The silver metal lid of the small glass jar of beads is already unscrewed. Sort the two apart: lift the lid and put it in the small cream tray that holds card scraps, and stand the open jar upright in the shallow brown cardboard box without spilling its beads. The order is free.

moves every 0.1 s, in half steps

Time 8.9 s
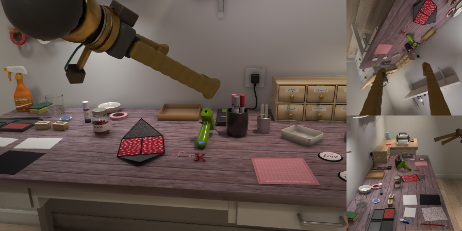C518 R507532414556542572438463570140

R500500500500500500460
R491504511496494499500
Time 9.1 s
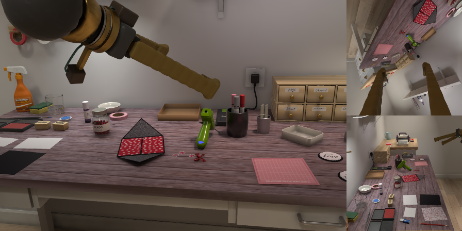C518 R507532414556542572438463570140

R479510527488482495500
R468514541481474493500
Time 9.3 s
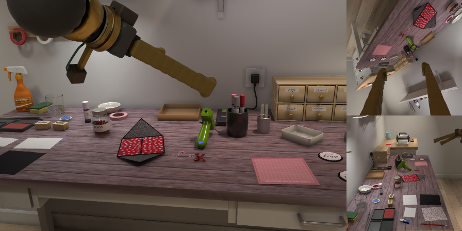C518 R504533418551545573432469566130

R465518546479470494500
R465518544479470494500
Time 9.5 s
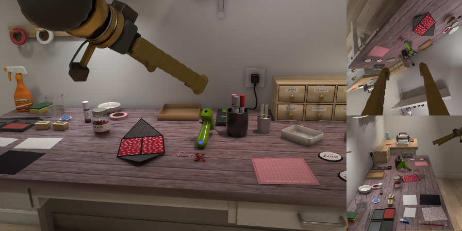C518 R501535423545549575425476561113

R465518544481470491500
R465518544481470491500
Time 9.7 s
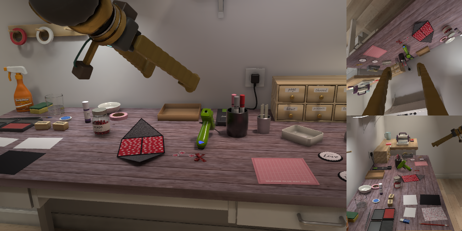C518 R497538428539553575418483554100

R467516543481468491500
R466516541481468491500
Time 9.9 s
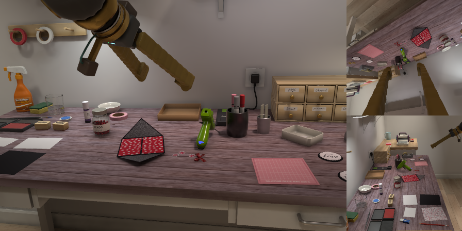C518 R493539432532558575411490545100

R466518541481470491500
R468516541480470489500
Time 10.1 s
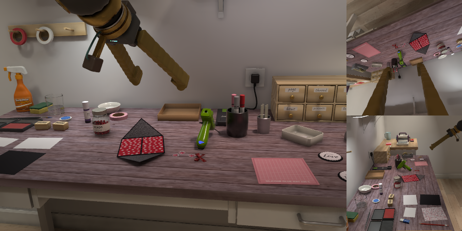C518 R490541437526562574407496536100

R468516541482470489500
R468514541482470489500
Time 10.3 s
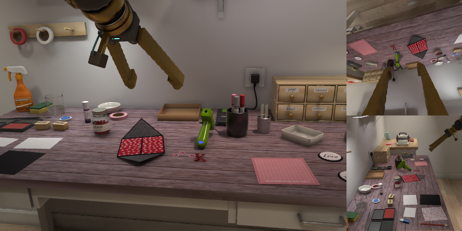C518 R486543441521566572403503526100

R468514541482470489500
R470514538484470488500
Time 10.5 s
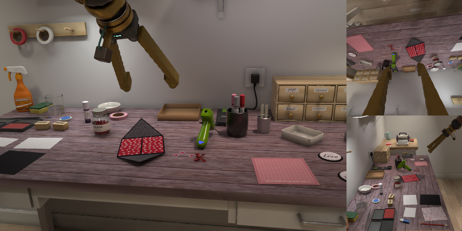C518 R483545446516571569401509515100

R470516538483468486500
R468516539483468486500
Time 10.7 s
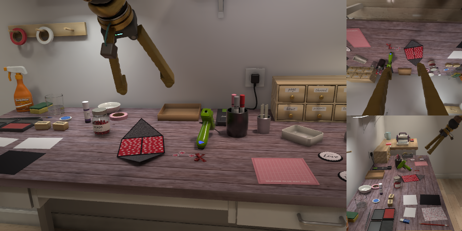C518 R480546450512574566401515502100

R470514538483470486500
R471516538483470486500
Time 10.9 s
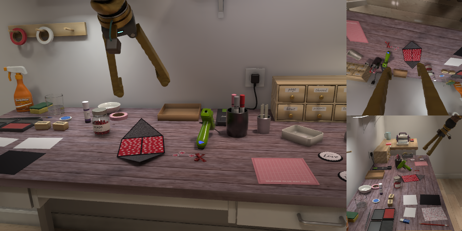C518 R477548454510578562402520490100

R470516538485470486500
R470514538485470486500
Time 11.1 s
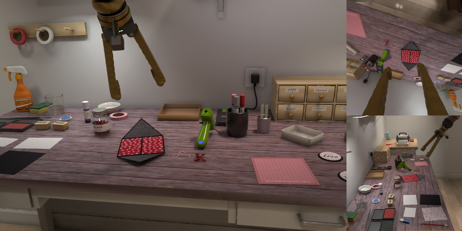C518 R473550458507581559405524478100

R471514538485470486500
R471514538485470486500
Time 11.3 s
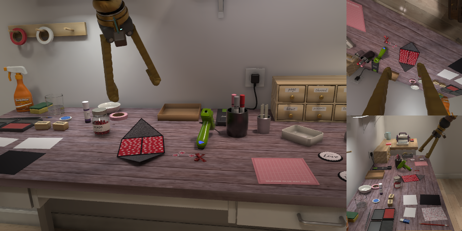C518 R470552462506584554410528466100

R471514538487470485500
R470514538487470485500
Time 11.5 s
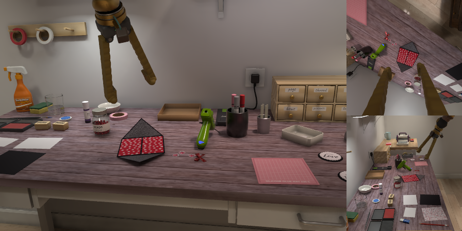C518 R467553466505586550416531455100

R470516538487470485500
R471514538489470483500
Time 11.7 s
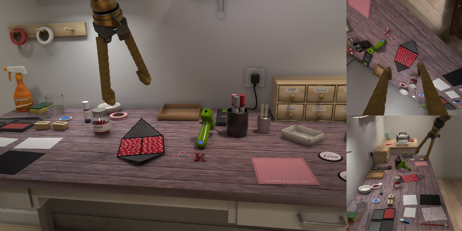C518 R464555470505588546424533445100

R473514537489470483500
R471514536489470484500
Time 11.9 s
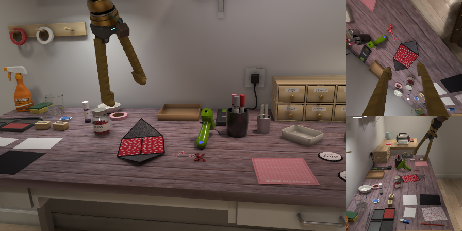C518 R461556475506590543433535435100

R470514538489470484500
R471514538489470483500
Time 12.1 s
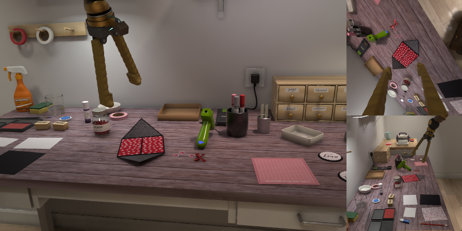C518 R458558479507592539443536426100

R471514538489470483500
R471514538489470483500
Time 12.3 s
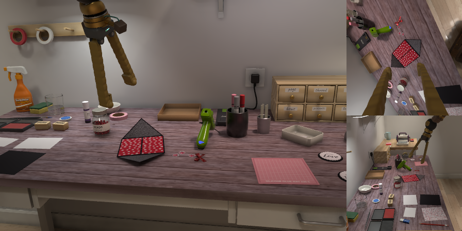C518 R455560483509593536454536419100

R471514538491468482500
R471514538491468484500
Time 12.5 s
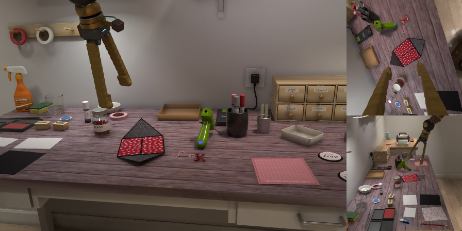C518 R452561487511594533466535413100

R470514540491470484500
R470514540491470484500
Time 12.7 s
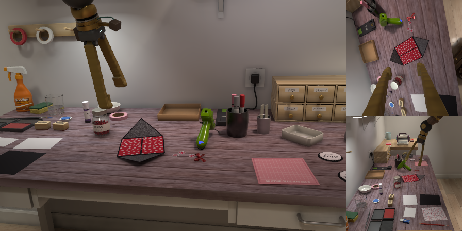C518 R449563491513594531478533408100

R472514540491470482500
R472514540492468481500
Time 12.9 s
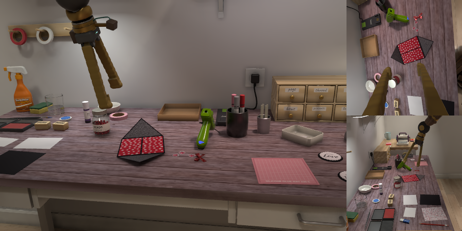C518 R446564495517594529491531405100

R470514540493468483500
R470514540493468483500
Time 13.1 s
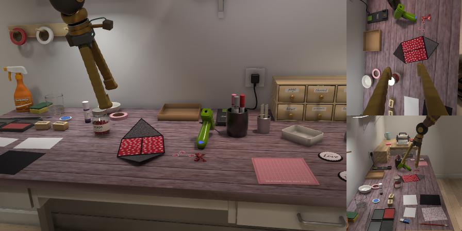C518 R443566500519594528505528404100

R470516540493470483500
R470514540493468483500
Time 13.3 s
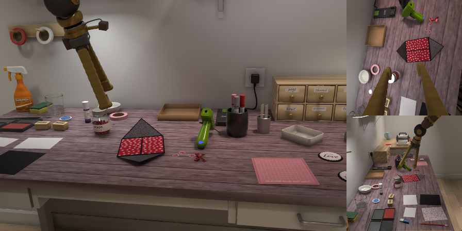C518 R440568504522593528517524405100

R470514540493468483500
R470516540493468483500
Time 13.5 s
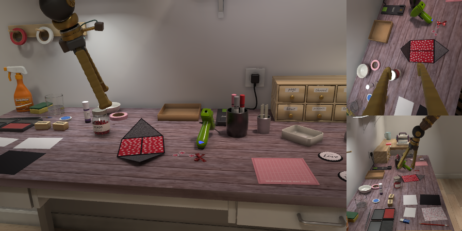C518 R436569508525593528530520407100

R469516543495468483500
R469514543495468483500
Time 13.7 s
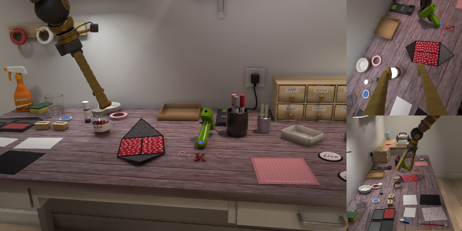C518 R433571513528592529542515411100

R468514541495468483500
R469516543495468485500
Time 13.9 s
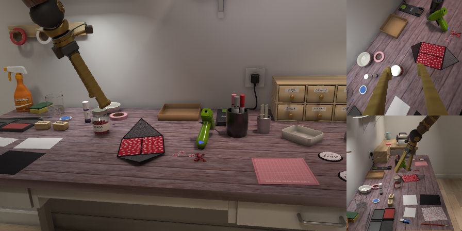C518 R430573517530591530554510416100

R469516543495468485500
R470514540495470485500
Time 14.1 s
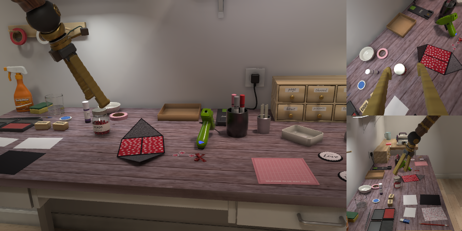C518 R427574522532589531563505423100

R475510535496474487500
R484508523498482492500
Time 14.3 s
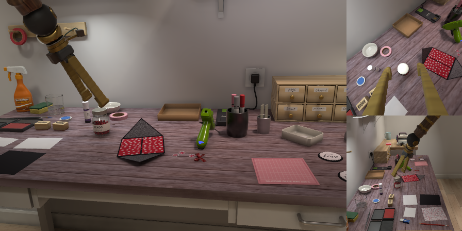C518 R424576526533589533570500429100

hold
R498500501502498499500
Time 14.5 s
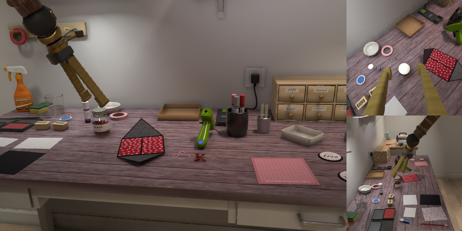C518 R424576526533588533571500430100

hold
hold
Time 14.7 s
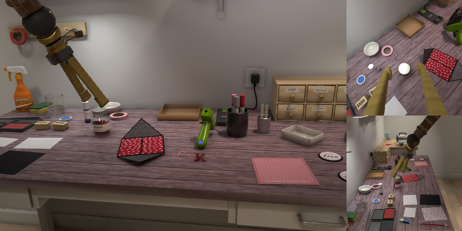C518 R424576526533588534571500430100

hold
hold
R501514504
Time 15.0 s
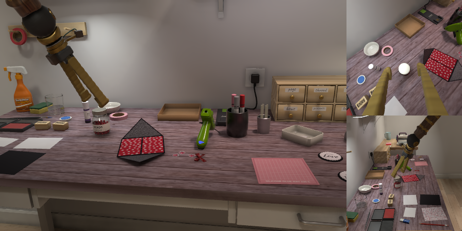C518 R424576526533588534571500430100

R504532505
R506550507
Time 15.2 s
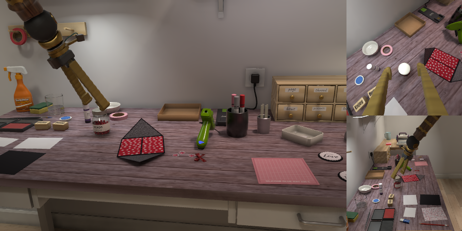C518 R424580527533588534571500430100

R509560508500500500478
R509566508
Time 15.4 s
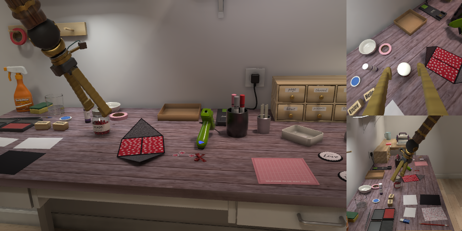C518 R425587528533588534571500430100

R507564508
R506552507
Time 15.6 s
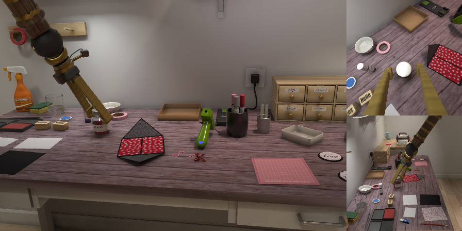C518 R426594529533588534571500430088

R506540505500500500460
R503524503500500500466
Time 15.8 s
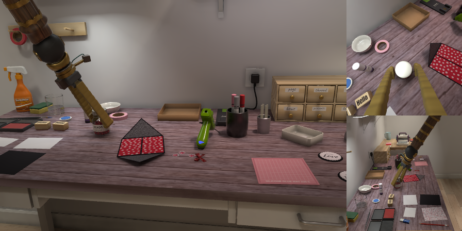C518 R426597529533588534571500430075

R502516501
hold
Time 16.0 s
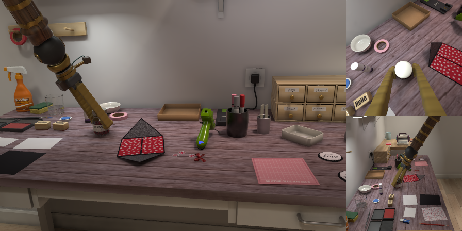C518 R426599529533588534571500430064

hold
R504484501
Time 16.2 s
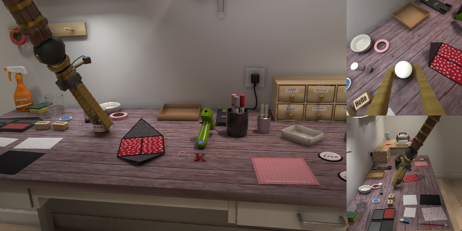C518 R426598529533588533571500430063

R511460507
R528440519
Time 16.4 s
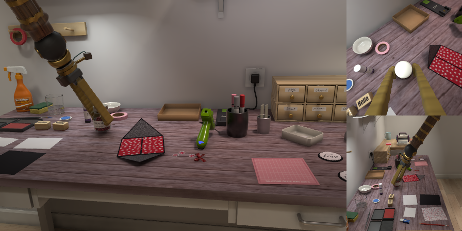C518 R428594530533588533571500430063

R548436530
R569446544500498500500
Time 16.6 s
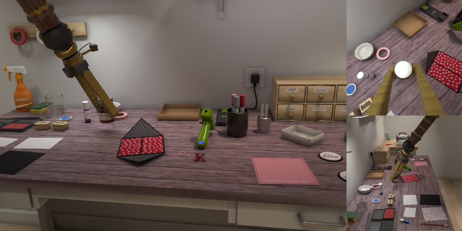C518 R434587534532589533572500430063

R583462555
R592480558501498498500
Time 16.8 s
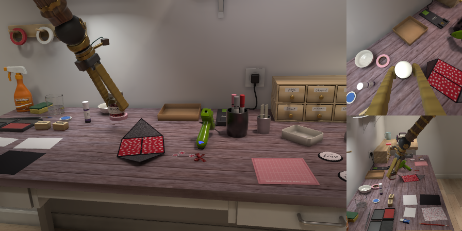C518 R443584540532589533572500431063

R593488560
R593494560501498498500
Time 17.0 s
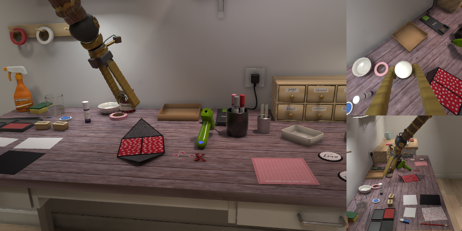C518 R453583547532589533573500431063

R593496560
R595498560501498498500
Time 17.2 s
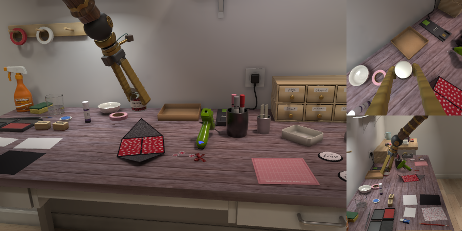C518 R461583551531589533573500432063

R595498560503498497500
R593498560
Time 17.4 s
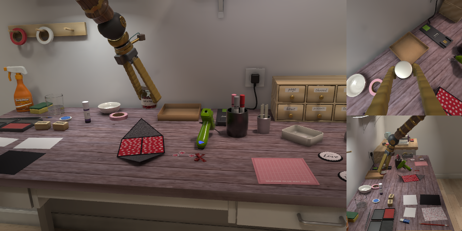C518 R471583558531589534574500432063

R593500560503498497500
R593502560
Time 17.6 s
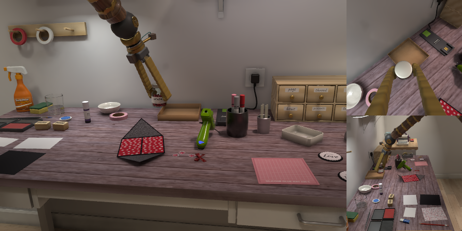C518 R484584566531589534574500433063

R592506556501498498500
R582510551
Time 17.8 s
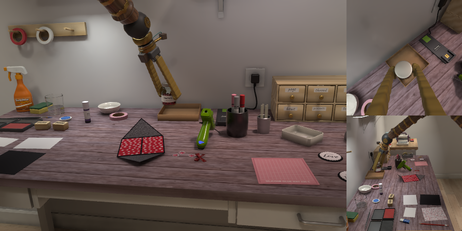C518 R493584572531589534575500433063

R567514545
R549516531
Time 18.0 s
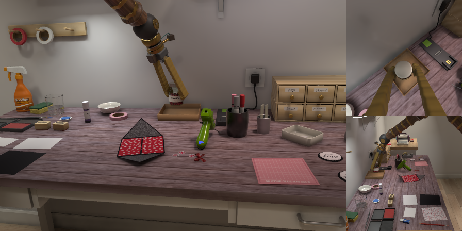C518 R500586576531589534575500433063

R533518520
R515512508
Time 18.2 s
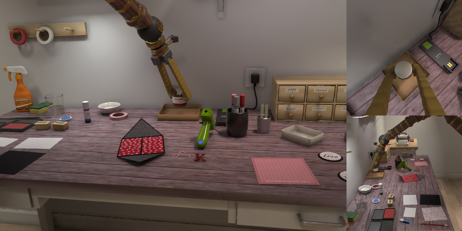C518 R503589578531588535575500433063

hold
R498496501
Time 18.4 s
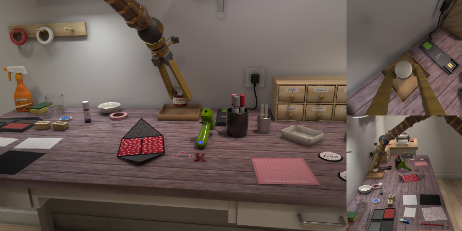C518 R503589578532588535575500433063

hold
R500500500
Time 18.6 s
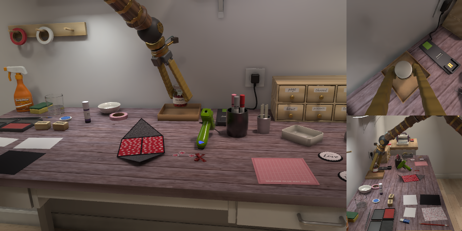C518 R503589578532588535575500433063

R499514498501498502500
R498530499
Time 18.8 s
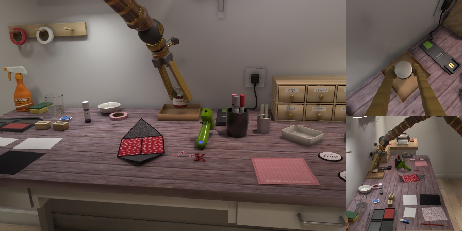C518 R503591578531588535575500434063

R498534499
R498530499
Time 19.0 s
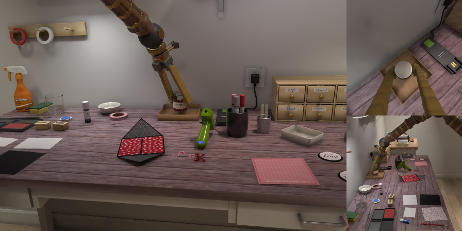C518 R503595578531588535575500434063

R499522498
R499516498500500500513
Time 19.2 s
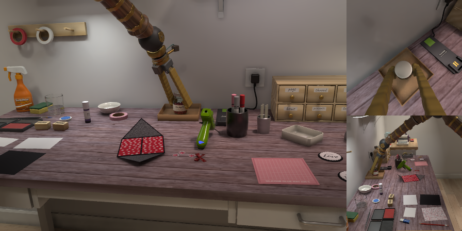C518 R503597578531588535575500434063

R499506498
hold
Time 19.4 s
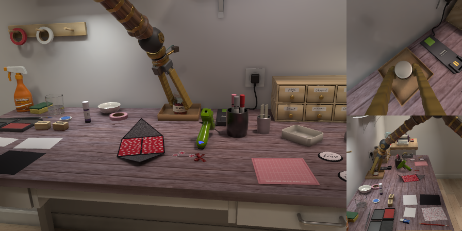C518 R503598578531588536575500434065

R500500500
hold
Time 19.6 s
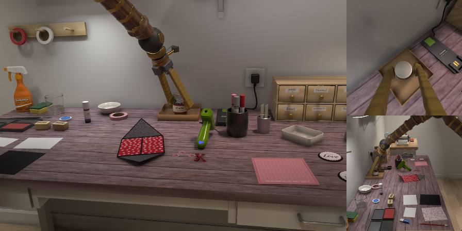C518 R503598578531588536575500434076

hold
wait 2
R502486501
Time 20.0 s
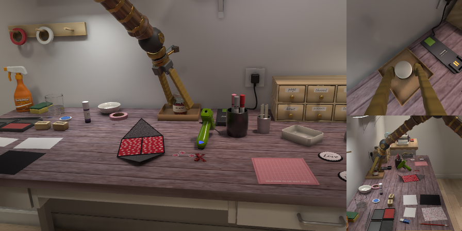C518 R503598578531588535575500434076

R506474505
R506468505
